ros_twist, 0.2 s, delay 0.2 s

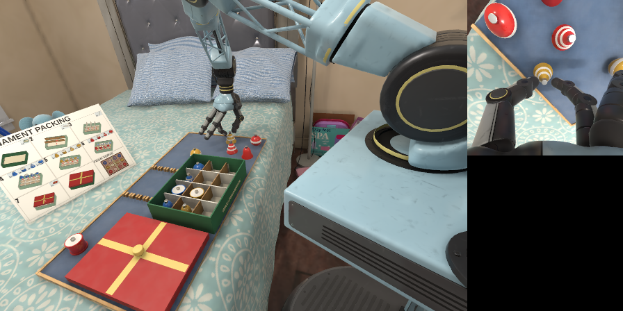R 769 -188 74, 1 7 -100, 26 96 7, 23, tips 0 -24 176, 30 124 157, 0 22 178, -30 124 157. Base. Camera 9 462 570, 64 -55 -54, -70 -70 -12

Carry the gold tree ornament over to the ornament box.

twist: {linear: {x: 0.000, y: 0.000, z: 0.000}, angular: {x: 0.00, y: 0.00, z: 0.00}}
gripper: {position: 0.018}
thumb: {thumb_x: 0.000, thumb_y: 0.013, thumb_z: 0.000}
index: {index_x: 0.000, index_y: 0.000, index_z: 0.000}
middle: {middle_x: 0.000, middle_y: -0.023, middle_z: 0.000}
ring: {ring_x: 0.000, ring_y: 0.000, ring_z: 0.000}
cmd_vel: {linear: {x: 0.000, y: 0.000}, angular: {z: 0.00}}
